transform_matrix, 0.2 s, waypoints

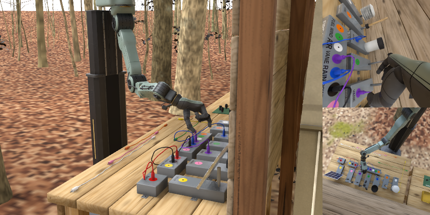R 778 -108 152, 59 -11 -80, 41 89 18, 44, tips 19 13 146, 19 100 147, 8 53 90, -13 49 80. Base. Camera 1784 -1373 625, -69 69 -23, 71 71 -2
matrix: -0.696 0.413 0.587 0.778 0.437 0.893 -0.109 -0.108 -0.569 0.181 -0.802 0.152; gripper: 0.044; thumb: 0.019 0.013 0.146; index: 0.019 0.100 0.147; middle: 0.008 0.053 0.090; ring: -0.013 0.049 0.080
base: 0.000 0.000 0.000

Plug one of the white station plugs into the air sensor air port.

matrix: -0.696 0.413 0.588 0.775 0.437 0.893 -0.109 -0.109 -0.569 0.181 -0.802 0.179; gripper: 0.041; thumb: 0.019 0.016 0.142; index: 0.019 0.096 0.140
